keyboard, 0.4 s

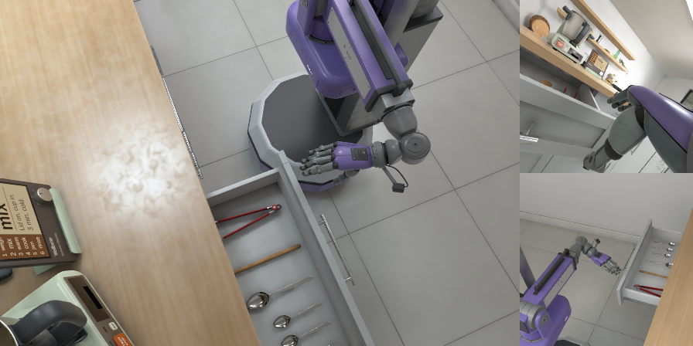R 164 900 329, -57 81 -10, -82 -58 1, 93, tips 15 -10 122, 21 103 119, 4 105 123, -13 105 119, -28 102 98. Camera 1027, 0 94 35, 100 0 0

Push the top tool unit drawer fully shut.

> d27 f67 s20 i4 q10 l1
